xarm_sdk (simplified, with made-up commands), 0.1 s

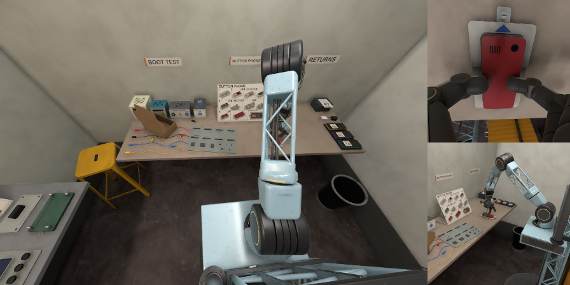R 652 -317 824, -5 -8 -100, -5 -100 8, 24, tips 0 -26 153, 30 120 161, 0 21 157, -30 118 162. Camera 13 198 1639, 61 -6 -79, -9 -100 0
arm.set_servo_cartesian([651.7, -317.1, 823.5, 175.5, 2.4, -2.8])
arm.set_gripper_position(133)
arm.move_thumb(0.0, -26.1, 152.7)
arm.move_index(30.3, 119.9, 161.2)
arm.move_middle(0.0, 21.1, 157.5)
arm.move_ring(-30.3, 118.5, 162.2)

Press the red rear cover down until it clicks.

arm.set_servo_cartesian([651.4, -320.5, 825.4, 174.6, 2.7, -3.1])
arm.set_gripper_position(184)
arm.move_thumb(0.0, -30.1, 157.7)
arm.move_index(30.3, 124.9, 157.2)
arm.move_middle(0.0, 28.1, 159.5)
arm.move_ring(-30.3, 124.5, 157.2)
